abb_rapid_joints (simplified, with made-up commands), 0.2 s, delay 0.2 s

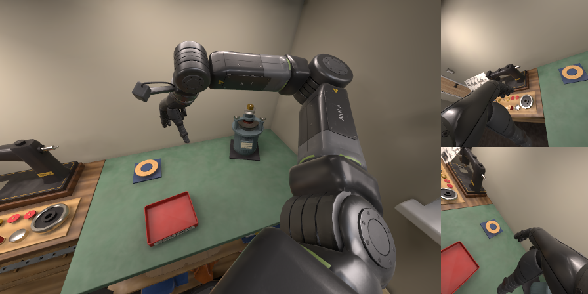R joints 125 60 -103 120 -99 78 -118, 439 -236 371, 0 0 -100, 100 -2 0, 96, tips 15 -12 123, 24 105 124, 6 106 125, -10 40 67, -21 39 60. L joints 111 37 -85 95 -103 86 -122, 530 146 418, 0 0 -100, -100 0 0, 96, tips 15 12 123, 21 -106 124, 4 -106 125, -13 -107 122, -28 -104 102. Torso joints 348. Base. Head -44 40. Camera 58 -60 648, 54 -53 -65, -69 -72 1
T_ROB_R: MoveAbsJ [124.6,60.1,-102.8,119.9,-99.2,78.0,-118.2], v10, fine, tool0;
T_ROB_R: g_MoveTo 96.0;
T_ROB_R: Set_thumb [15.0,-12.3,123.0];
T_ROB_R: Set_index [23.7,105.4,124.3];
T_ROB_R: Set_middle [6.1,106.3,125.3];
T_ROB_R: Set_ring [-10.0,40.1,66.7];
T_ROB_R: Set_little [-21.1,38.8,59.5];
T_ROB_L: MoveAbsJ [111.5,37.3,-85.4,94.9,-103.1,86.0,-122.5], v10, fine, tool0;
T_ROB_L: g_MoveTo 96.0;
T_ROB_L: Set_thumb [15.0,12.0,123.1];
T_ROB_L: Set_index [21.1,-105.6,124.2];
T_ROB_L: Set_middle [4.0,-106.2,125.3];
T_ROB_L: Set_ring [-12.6,-106.9,121.5];
T_ROB_L: Set_little [-28.1,-104.4,102.2];
Set_torso [347.6];
Set_base [0.0,0.0,0.0];
Set_head [-44.0,40.3];

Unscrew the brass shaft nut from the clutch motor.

T_ROB_R: MoveAbsJ [126.1,60.6,-108.8,107.3,-101.3,79.3,-115.7], v300, fine, tool0;
T_ROB_R: Set_thumb [14.9,-12.0,123.1];
T_ROB_R: Set_middle [5.4,106.3,125.3];
T_ROB_R: Set_ring [-10.2,40.5,66.3];
T_ROB_R: Set_little [-20.8,38.7,59.5];
Set_base [-0.1,0.1,0.0];
